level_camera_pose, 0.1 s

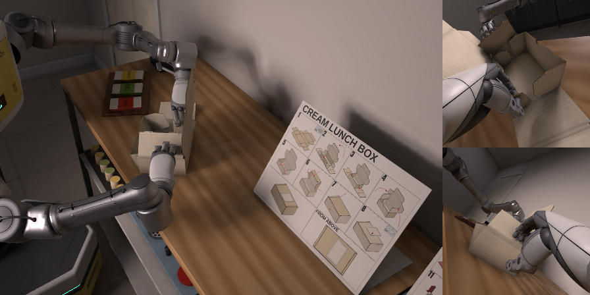R -161 846 1031, 4 60 80, 3 -80 60, 53, tips 13 16 134, 25 86 135, 7 86 135, -11 86 131. L -134 877 1285, 1 100 0, 2 0 100, 0, tips 18 -42 121, 20 -56 123, 7 -49 68, -11 -46 60. Base. Camera 920, 0 60 80, 100 0 0
R460711508504560580503420560053t500500500i500500500m500500500r500500500 L466719571501600500502500600000t500500500i500500500m500500500r500500500 B500500500

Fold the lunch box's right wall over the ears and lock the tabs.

R460711514505558581503419558057t500499500i500502500m499500500r500501500 L467721571500600500502500600000t504473486i505522486m500501500r500501501
